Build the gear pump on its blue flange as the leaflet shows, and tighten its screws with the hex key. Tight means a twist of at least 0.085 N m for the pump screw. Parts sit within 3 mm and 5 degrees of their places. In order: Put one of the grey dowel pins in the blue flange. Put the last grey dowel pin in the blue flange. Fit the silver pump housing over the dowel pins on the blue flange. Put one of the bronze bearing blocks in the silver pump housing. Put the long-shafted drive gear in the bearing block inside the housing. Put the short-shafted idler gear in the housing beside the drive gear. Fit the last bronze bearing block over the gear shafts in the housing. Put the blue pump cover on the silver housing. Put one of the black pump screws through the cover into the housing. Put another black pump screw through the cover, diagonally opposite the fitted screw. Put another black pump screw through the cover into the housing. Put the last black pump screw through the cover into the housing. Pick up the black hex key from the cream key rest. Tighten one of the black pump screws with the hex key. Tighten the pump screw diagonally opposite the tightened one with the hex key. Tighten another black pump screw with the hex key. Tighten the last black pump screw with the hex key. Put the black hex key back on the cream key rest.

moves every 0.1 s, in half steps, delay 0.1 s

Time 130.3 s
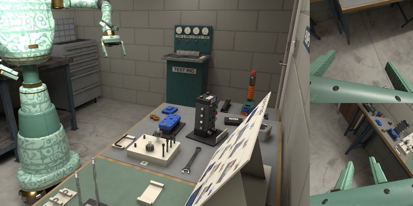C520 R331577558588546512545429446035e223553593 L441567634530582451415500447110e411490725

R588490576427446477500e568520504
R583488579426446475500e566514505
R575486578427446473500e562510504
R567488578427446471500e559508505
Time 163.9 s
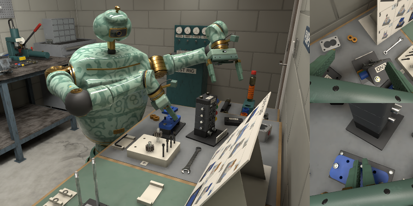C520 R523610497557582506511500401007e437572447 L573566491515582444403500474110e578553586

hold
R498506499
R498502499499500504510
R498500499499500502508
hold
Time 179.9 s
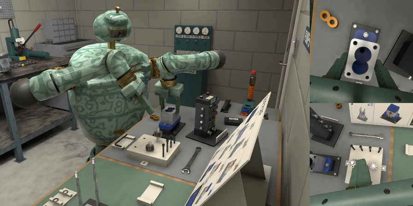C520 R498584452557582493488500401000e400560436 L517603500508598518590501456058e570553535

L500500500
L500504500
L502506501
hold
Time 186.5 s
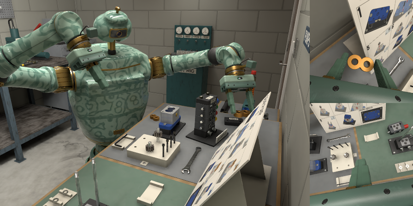C520 R463554432552582474455501411000e372545443 L574581448510580440401500484057e576552553

R498498499498500499500 L389454484500486500500
L384464486500486500500
R499498502 L381474489500486500500
L378482492500486500500e454456448
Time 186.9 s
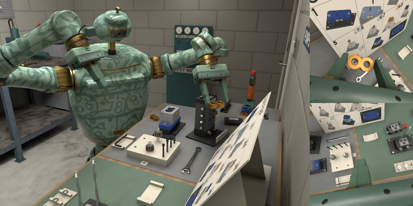C520 R462554432552582474455500411000e371545444 L549572444517580442404500473057e570542543

L378492499500488500500e448458447
L381502502499488502500e448466448
L380510506499488502500
L380520510502488501500
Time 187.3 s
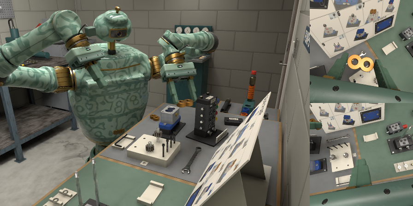C520 R462554432552582474455500411000e371545444 L523571444523579443407500463057e559533532

L385532516502488501500
L391544522500490500500
L412554529500492500500
L436558533499494502500
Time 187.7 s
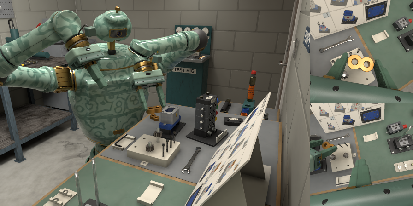C520 R462554432552582474455500411000e371545444 L498579448528579446411501455057e545529519

L460550531499496502500
L482534521
L494516511
L498504506
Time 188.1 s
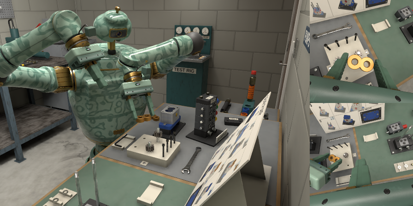C520 R462554432552581474455500411000e371545444 L491589453529579446412500453057e540532514

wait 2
R499500502
L500498500
R500500500e497492503 Le496496499
R500500500e494490504 L499500502
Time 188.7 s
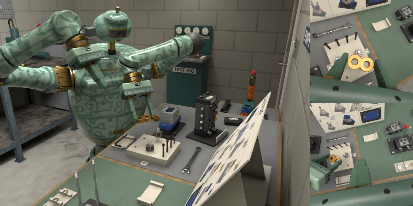C520 R462554432552581474455500411000e371545444 L491589453528579446412500453057e540532514

Re494490504 L499500502500500500500e496490501
R499504502e494490504 Le496488501
Re492486506 Le495484502
Re492486506 Le496486501
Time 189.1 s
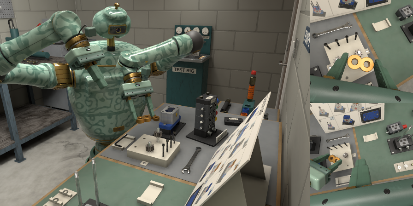C520 R462554431552582474455500411000e369542445 L491589453529580447412500453057e539529514

Re494484506 Le494486500
Re491482508 Le494486500
Re491482508 Le494484500
Re490478509 L499500502e493482502
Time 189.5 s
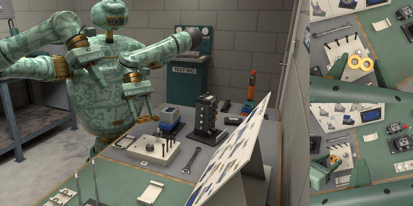C520 R462554432552581474455500411000e368538447 L491589453529580447412500453057e538526514

Re490478509 Le491482501
Re493480508 Le493482502
Re493480508 Le493484502
R499498502e493480508 Le493486502
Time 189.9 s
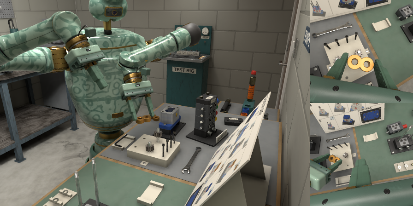C520 R462554432552582474455500411000e366535448 L491590453529580447412500453057e536523515

Re493480508 L499498502500498500500e491484501
Re493480508 Le491484501
Re496482507 Le493486502
R499498502e496484505 Le495490502
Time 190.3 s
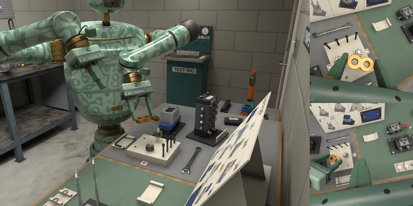C520 R462554432552581474455500411000e365529450 L491589453529580447412500452057e534519515

Re496486505 L499496502e497490501
Re497490503 Le499492504
R497496501
Re499494502 L499496502e497494501
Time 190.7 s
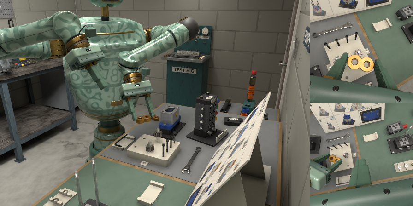C520 R462554432552581474455500411000e364527451 L491589453529580447412500452057e534518515

hold
hold
hold
hold
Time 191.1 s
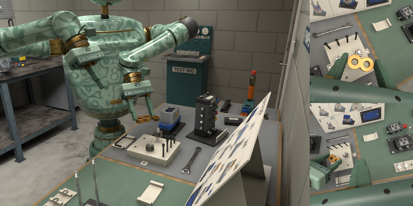C520 R462554432552582474455500411000e364527451 L491589453529580447412500452057e534517515

B499500502
B497498510
B493496522
B488494535
